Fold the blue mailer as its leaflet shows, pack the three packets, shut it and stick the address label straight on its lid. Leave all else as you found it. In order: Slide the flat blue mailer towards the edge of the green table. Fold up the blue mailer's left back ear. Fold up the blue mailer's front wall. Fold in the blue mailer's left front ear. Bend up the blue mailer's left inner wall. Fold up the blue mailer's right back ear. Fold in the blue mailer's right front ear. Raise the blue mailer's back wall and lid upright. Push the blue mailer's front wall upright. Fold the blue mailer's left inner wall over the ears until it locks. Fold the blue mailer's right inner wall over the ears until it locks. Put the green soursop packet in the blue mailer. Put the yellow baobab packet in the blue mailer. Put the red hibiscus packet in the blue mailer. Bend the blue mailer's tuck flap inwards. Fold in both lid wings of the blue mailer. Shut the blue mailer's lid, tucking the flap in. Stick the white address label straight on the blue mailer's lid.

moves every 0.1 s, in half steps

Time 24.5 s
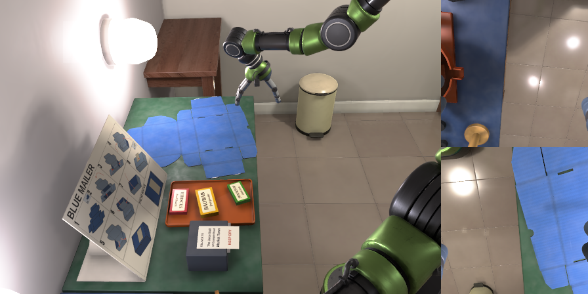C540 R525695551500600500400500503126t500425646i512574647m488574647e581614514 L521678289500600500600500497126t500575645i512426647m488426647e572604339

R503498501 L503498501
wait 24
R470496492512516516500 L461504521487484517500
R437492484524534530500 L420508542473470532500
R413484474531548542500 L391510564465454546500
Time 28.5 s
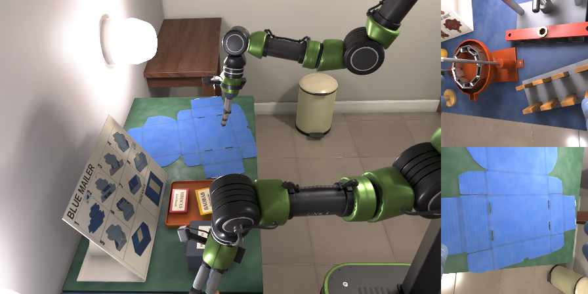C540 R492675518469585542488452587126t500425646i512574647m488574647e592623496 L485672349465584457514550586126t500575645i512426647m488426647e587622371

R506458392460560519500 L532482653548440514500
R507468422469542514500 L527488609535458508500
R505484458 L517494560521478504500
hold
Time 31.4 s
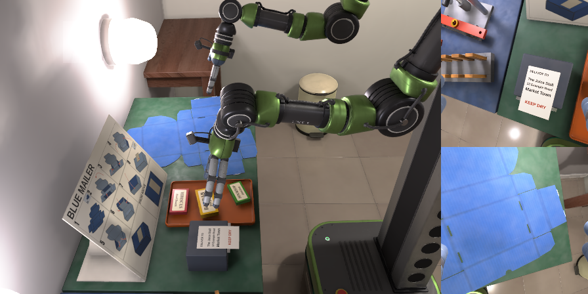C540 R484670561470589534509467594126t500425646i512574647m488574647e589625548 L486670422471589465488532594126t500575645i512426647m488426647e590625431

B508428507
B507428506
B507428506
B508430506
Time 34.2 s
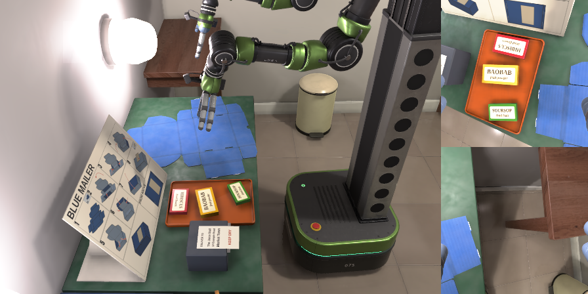C540 R469677635468589532504467594126t500425646i512574647m488574647e574630631 L479677496473589464483532593126t500575645i512426647m488426647e582630515

R503564501e498554501 L503564501e498554501
R503560501e497554499 L503558501e497554499
R502554499e497554499 L503552501e497554499
R502552499e496554500 L502552499e497554499
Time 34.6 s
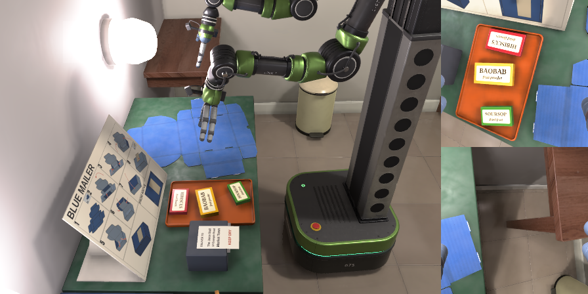C540 R469687635468589532504467594126t500425646i512574647m488574647e574639631 L479687497473589464483533593126t500575645i512426647m488426647e582639515

R502552499e496554500 L502554499e497554499
R503554501e496554500 L502554499e497554499
R503554501e497554499 L501554502e497554499
R503554501e497554499 L503552501e497554499
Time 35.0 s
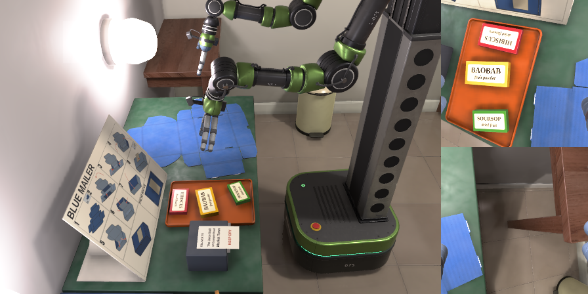C540 R469697635469589532504467594126t500425646i512574647m488574647e574648631 L479696497473589464483532593126t500575645i512426647m488426647e582649515

R503552501e496554500 L503552501e497554499
R503552501e496554500 L503552501e497554499
R503552501e496554500 L502552499e496554500
R502552499e496554500 L502552499e496554500
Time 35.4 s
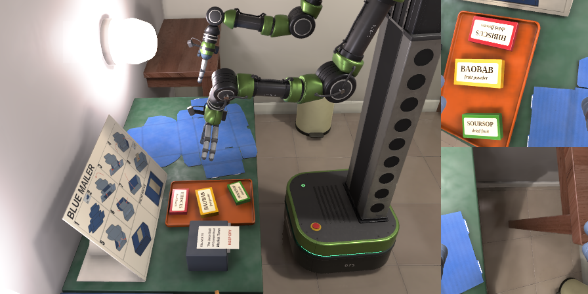C540 R469706635469589532504467594126t500425646i512574647m488574647e574657631 L479705497473589464483533593126t500575645i512426647m488426647e582658515

R502552499e496554500 L500552500e496554500
R500548500e496554500 L501548502e496554500
R501540502e496552500 L503540501e496552500
R501526502e496536500 L503526501e497536499
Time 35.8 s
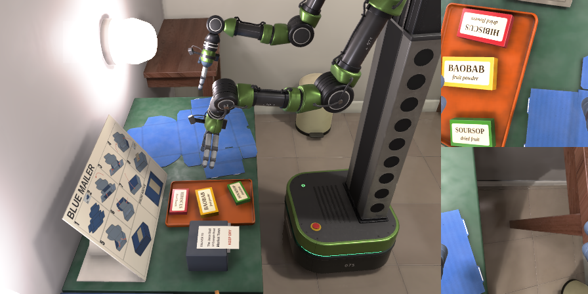C540 R469714635468589532504467594126t500425646i512574647m488574647e574667631 L479713497473589464483533593126t500575645i512426647m488426647e582667515

hold
R502502499
hold
hold
R467518483 L484520481501500490500
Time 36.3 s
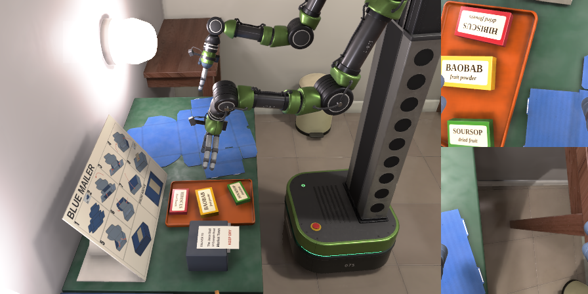C540 R469714635468589532504467594126t500425646i512574647m488574647e574669631 L479714497473589464483533593126t500575645i512426647m488426647e582669515

R434540467 L468542465501500478500
R412562457 L462564455503500473500
R419576457499502498500 L467572459503502473500
R448568470 L483564475501502481500
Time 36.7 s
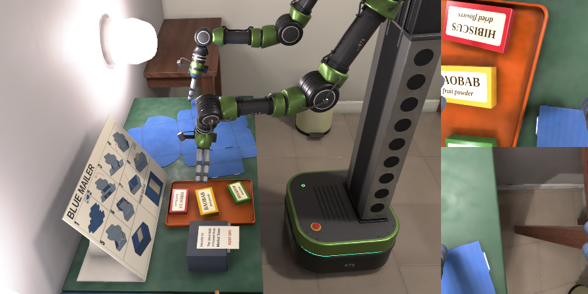C540 R456725629470590532504467594126t500425646i512574647m488574647e562664630 L473725490486593465488533594126t500575645i512426647m488426647e569664511

R485550486501500497500 L500546488500502488500
R521526500501500490500 L516526500500500493500
R546508508501500481500 L524510505500500493500
R563504512500500472500 L527502507501500490500
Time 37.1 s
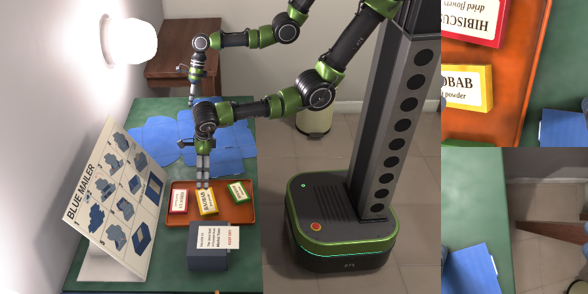C540 R458729628475591532503467594126t500425645i512574647m488574647e558662629 L475729490491593466490534594126t500575645i512426647m488426647e566661510

R568502513502500468500 L525502506500500488500
R568502513504500467500 L525502506499500487500
R565502513504500467500 L525502506499500487500
R550502510 L524502505
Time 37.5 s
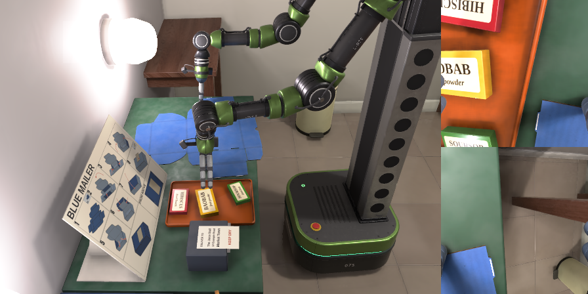C540 R469729630491594533497467594126t500424645i512574647m488574647e560662630 L479729491498594466492534594126t500575645i512426647m488426647e566661510

R532500507 L515500503
R511486503 L501494502
R500472493 L487486501498500501500
R502460448 L466484506499500498500
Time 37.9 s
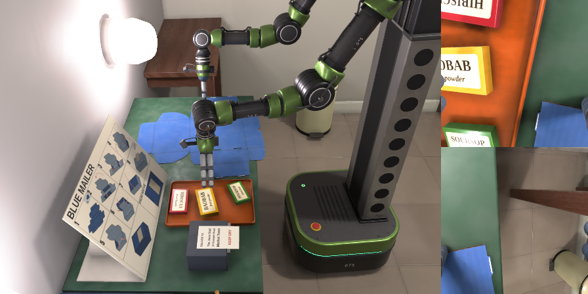C540 R471727630494594534496466594126t500425645i512574647m488574647e560663630 L478728491499594466493534594126t500575645i512426647m488426647e566661510

R513460395497498502500 L454484508500500493500
R528478354490496511500 L461488509
R538496339479496519500
R543512336473494525500
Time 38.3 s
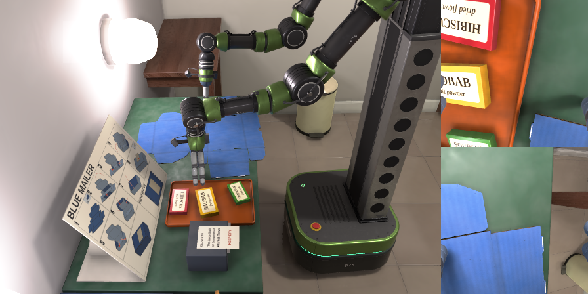C540 R474724607488595527496472596126t500425645i512574647m488574647e565665624 L472727492502594466494534594126t500575645i512426647m488426647e557656510

R544516337469494530500 L503498501500500500500
R544520337469494530500
R541524341469494530500
R535542354471494526500
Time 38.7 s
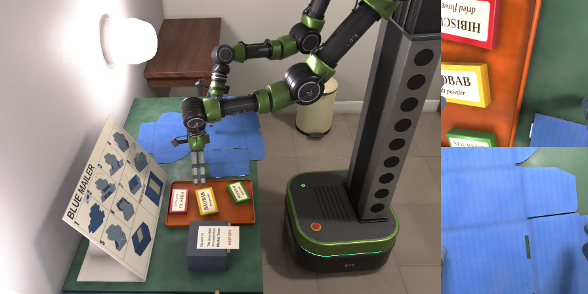C540 R481727579471595511496488599126t500425645i512574647m488574647e577669620 L473727492502594466494534594126t500575645i512426647m488426647e557655510

R532560377475496524500
R524564419
R517552458489498509500
R508530486
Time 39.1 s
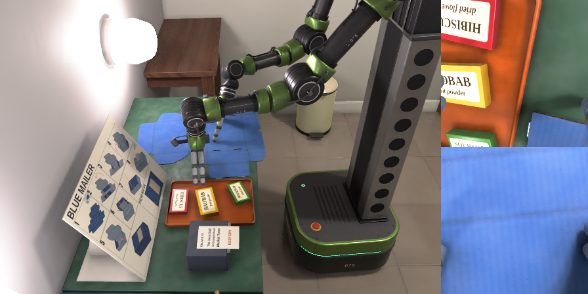C540 R483734565462593501495497600126t500425645i512574647m488576646e581671619 L473727492502594466494534594126t500575645i512426647m488426647e557655510

L501498502
hold
Rm500496502
Rm500495502
Rm500494503
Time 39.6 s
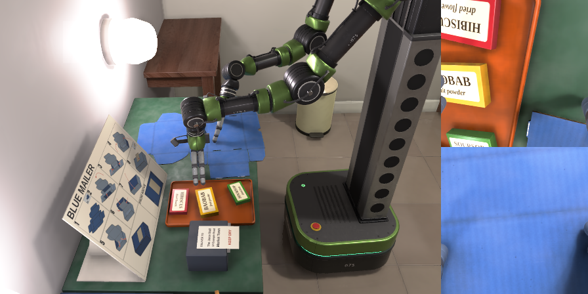C540 R483734565462592500495498600126t500425646i512574647m488578645e581671619 L473727492502594466494534594126t500575645i512426647m488426647e557655510

Rm500493503
Rm500492503
Rm500491504 L498500501
Rm500490504
hold
Rm500489504
Rm500488504
hold
Rm500487505
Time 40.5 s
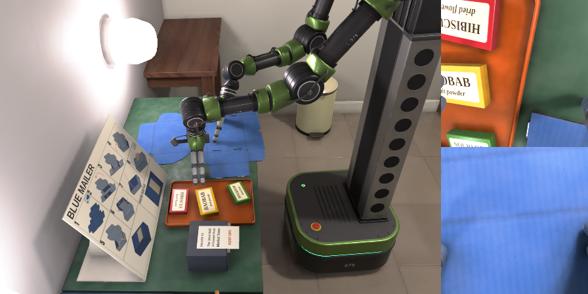C540 R483734565462592500495498600126t500424645i512574647m488577645e581671619 L472727492502594466494534594126t500575645i512426647m488426647e556655510

R509512504 L505506504
R509492504m500486505 L512516512
R508480509m500486505 L514520524
R502476520500500500500m500486505 L512512537
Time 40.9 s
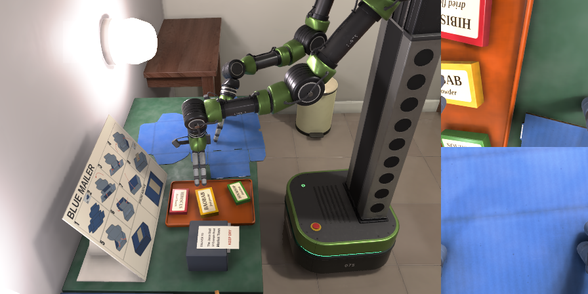C540 R484733565463593501495497600126t500424645i512574647m488567649e582671619 L473729494502594466494534594126t500575646i512426647m488426647e558656510

R498480529m500494502 L507504544
R496492533m500506498 L506502545
R496504528m500510497 L501502534
R495518519m500509497 Lt500502499
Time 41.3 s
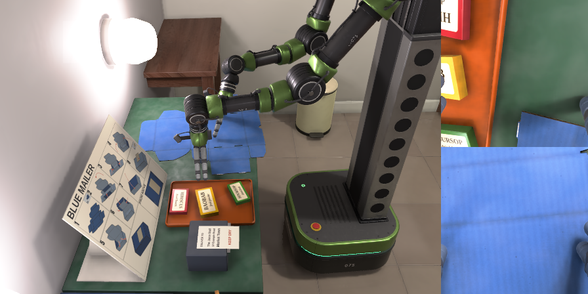C540 R484732570462593501495497600126t500425645i512574647m488571648e583671620 L474729500502594467494534594126t500574646i512426647m488426647e559657513

R501530509m500505498 L495502503
R504534500 L491502489t500503499
R508528498 L491504484
R509526499
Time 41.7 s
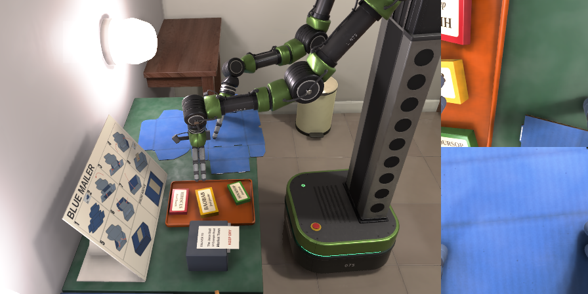C540 R483734570461592500495497600126t500425645i512574647m488576646e583671621 L473729499502594467494533594126t500577645i512426647m488426647e557656513

hold
Rm500497501 L497502499
Lt500498501
Rm500496502
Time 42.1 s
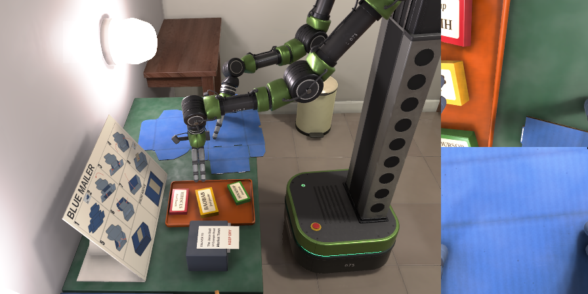C540 R483734570461592500495498600126t500425646i512574647m488577645e583671621 L472729499502594467494533594126t500577645i512426647m488426647e556655512

Rm500495502 Lt500497501
Rm500494502 L503502501t500497501
L505502501t500496501
Rm500493503 L506502506497500499500
L504502511t500497501
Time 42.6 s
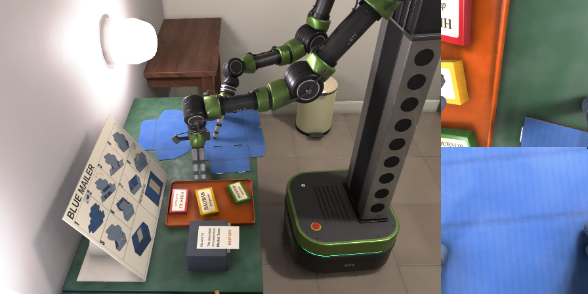C540 R483734570461592500495498600126t500425645i512574647m488577645e583671621 L473729499502594467494533594126t500575645i512426647m488426647e557656513

Rm500492504 L502500515
L501498518
Rm500491504 L502486515
L502474511500500500500t500501500
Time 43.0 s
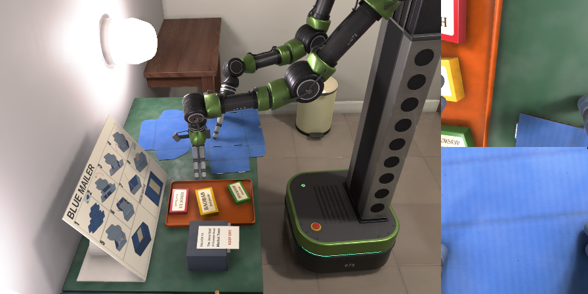C540 R483734570461592500495497600126t500425645i512574647m488577646e583671620 L473729501502594466494534594126t500571647i512426647m488426647e557656514

Rm500490504 L501460509510500501500t500503499
L500456512522500501500t500505499
Rm500489504 L498462520540500502500t500506498
L498476532555500503500t500508497
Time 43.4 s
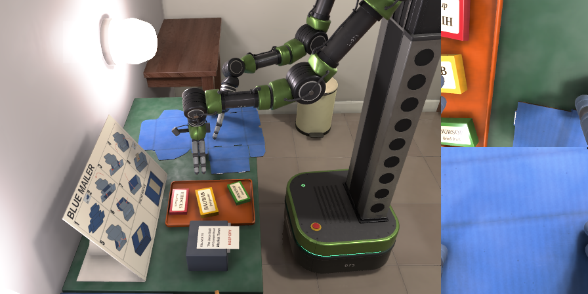C540 R483734570461592500495497600126t500425645i512574647m488576646e583671620 L473722503501597475494525597126t500569648i512426647m488426647e558657512

Rm500488504 L496494549567500503500t500509496
L497512562565500504500t500512495
Rm500487504 L495528563539500503500t500514494
L496540560507500500500t500515494
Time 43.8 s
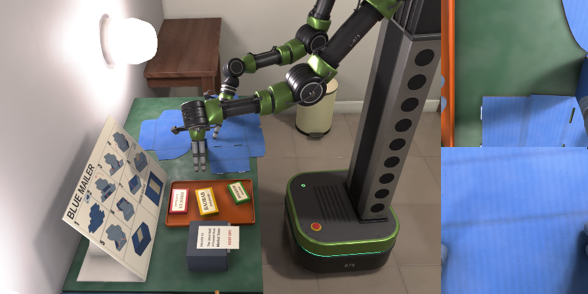C540 R483734570461592500495497600126t500425645i512574647m488577646e583671620 L472721512499599510494490599126t500579644i512426647m488426647e557655507

Rm500486504 L497540562495500499500t500504498
Rm500486505 L497536567495498499500t500495503
Rm500486505 L496540572490498499500t500489506
Rt500502501m500486505 L497544569481498499500t500485507
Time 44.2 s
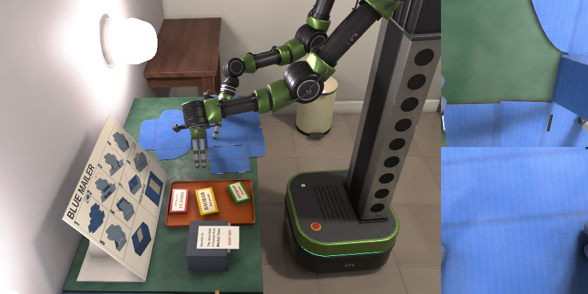C540 R483734570461592501495497600126t500423645i512574647m488575646e583671620 L472727523500599510494490599126t500589638i512426647m488426647e556655512

L497540555474500499500t500483508
Rm500485505 L498534536472500500500t500482508
Rt500503502 L500524516478500499500t500483508
L505516504t500482507
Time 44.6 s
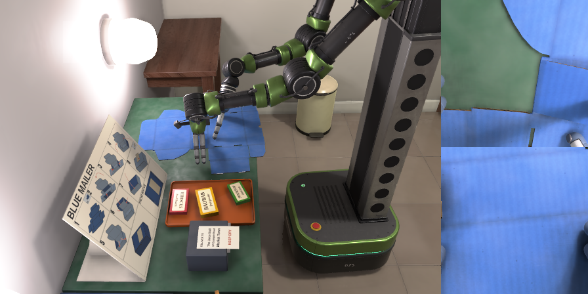C540 R483734570461592501495497600126t500423645i512574647m488575646e583671620 L471732531500600497494503600126t500578644i512426647m488426647e556655518

Rt500504502m500485505 L509508499t500486505
Rm500484505 L517504497
L544494488495500507500t500493503
Rt500504501 L572480476493500516500
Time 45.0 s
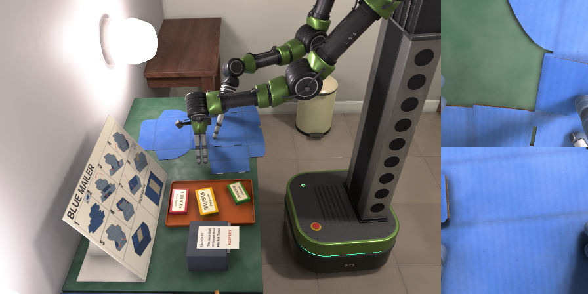C540 R483734570461592501495497600126t500424645i512574647m488576646e583671620 L473732530499600496494504600125t500568648i512426647m488426647e559658518

Rm500483506 L601470475492500526500t500499501
Rm500482506 L625472487492500535500t500502500
L645484503493498543500t500505498
Rt500504502m500481506 L657496515493498551500t500507497
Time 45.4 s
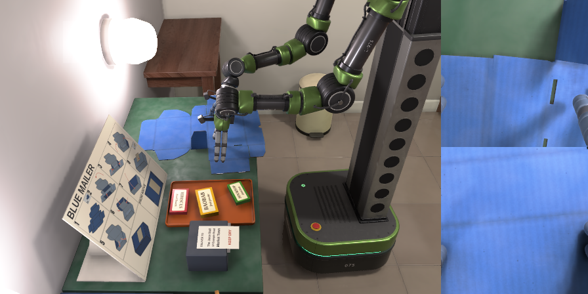C540 R483734570461592501495497600126t500424645i512574647m488576646e583671620 L491728528481598492493507599126t500568648i512426647m488426647e589672519

L661500521494498552500t500506497
Rm500480506 L660502524493500555500t500504498
Rt500505502 L659504525495500554500t500502499
Rm500480506 L659506525493498555500
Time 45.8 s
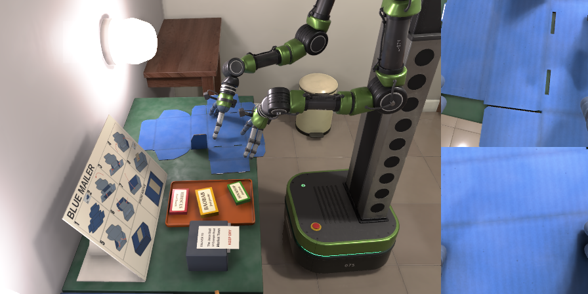C540 R483734570461592501495497600126t500424645i512574647m488576646e583671620 L517728531453588488490508599126t500574645i512426647m488426647e631673520

L650516526495498554500t500501500
Rm500479506 L634544526493498551500
Rt500506502 L603568521493496543500
L554576510494496534500
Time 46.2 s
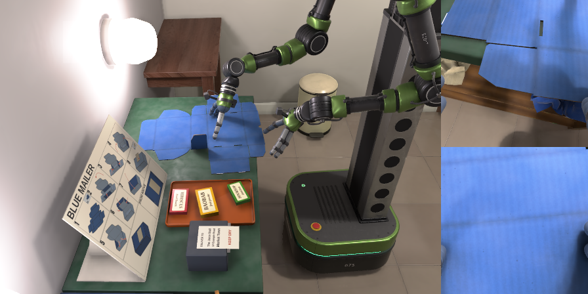C540 R483734570461592501495497600126t500424645i512574647m488576646e582671620 L539733536430570485486507599126t500575645i512426647m488426647e659663511

Rm500478506 L507562500497498523500
L466536494
Rt500507503 L451508496
L457480498501502502500
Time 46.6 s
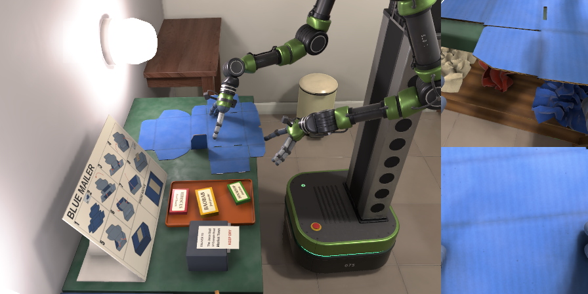C540 R483734570461592501495497600126t500424645i512574647m488576646e583671620 L537741536424562484485507599126t500575645i512426647m488426647e656664510

Rm500477507 L467456499502502499500
L464424498503502494500
Rm500476507 L445406497503502485500
L414404495505502476500
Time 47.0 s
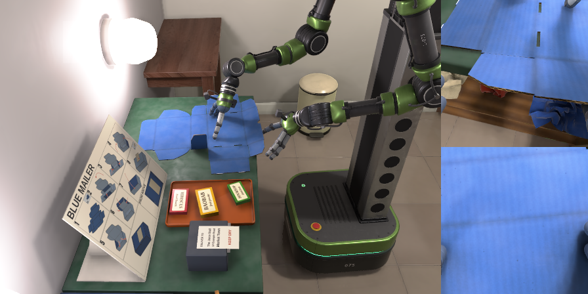C540 R483734570461592501495497600126t500424645i512574647m488576646e583671620 L532731536425565486488507599126t500575646i512426647m488426647e655665513

Rt500507503 L390426490505500469500
Rt500508503 L385460489504498463500
Rm500475506 L391490488503496461500
L409512491503496461500
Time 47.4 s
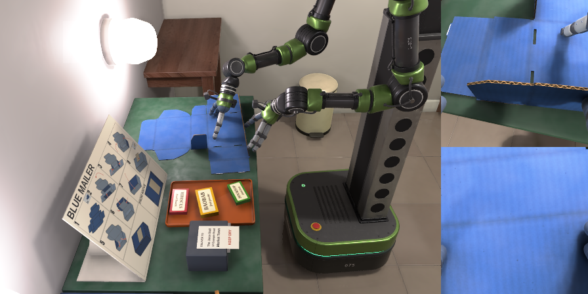C540 R483734570461592501495497600126t500424645i512574647m488575646e583671620 L515723535439578488491507599126t500576645i512426647m488426647e637672519

Rt500508504 L430522492502496468500
L455520494502496476500
Rt500509504 L485510486501496481500t500498501
Rm500475506 L523494461498494485500
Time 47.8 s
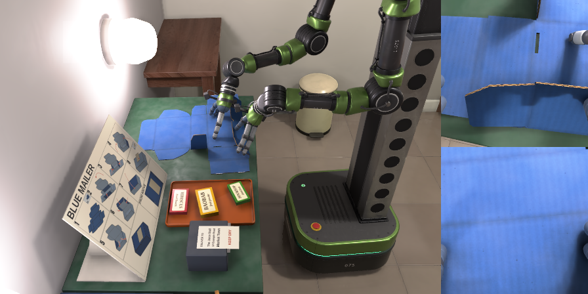C540 R483734570461592501495497600126t500424646i512574647m488575646e583671620 L508726534452587490492507599126t500578644i512426647m488426647e622674520

Rm500474506 L556492433495492487500
Rt500509503 L581504413493492488500t500495502
L588522404492494486500t500495502
Rm500474507 L588538404490494487500
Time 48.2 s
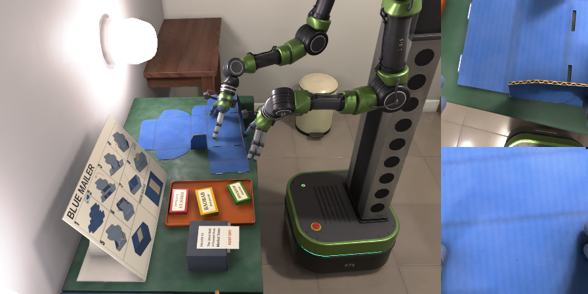C540 R483734570461592501495497600126t500424645i512574647m488575646e583671620 L518726522458590487490510599126t500575645i512426647m488426647e629673522

Rt500510503 L560534412492496486500t500497501
Rm500473507 L497506432497498483500t500501500
L431478462502500480500
L392466498507500473500t500502499
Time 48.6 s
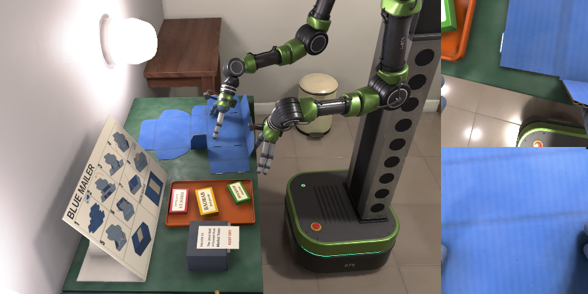C540 R483734570461592501495497600126t500425645i512574647m488575646e582671620 L522728510466593484490513599126t500574646i512426647m488426647e625674523

L391472539510502466500
L412480575513502460500
Rm500472507 L446490601514502457500
Rt500509504 L488500609511500456500t500502499
